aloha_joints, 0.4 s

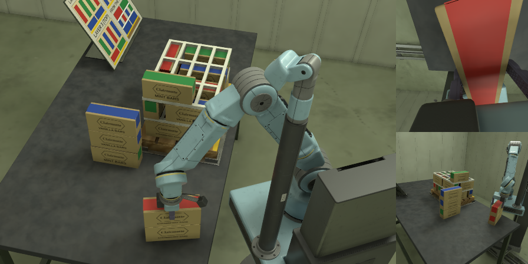R joints -80 28 9 116 -18 43 6, 84 444 862, 0 -1 -100, 97 -23 1, 70. Torso joints 438. Base. Camera -735 663 2072, 66 -24 -71, -31 -95 3
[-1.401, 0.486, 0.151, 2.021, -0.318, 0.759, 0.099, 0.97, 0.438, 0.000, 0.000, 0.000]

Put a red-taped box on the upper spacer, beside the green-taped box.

[-1.400, 0.486, 0.151, 2.021, -0.317, 0.758, 0.098, 0.66, 0.438, 0.000, 0.000, 0.000]
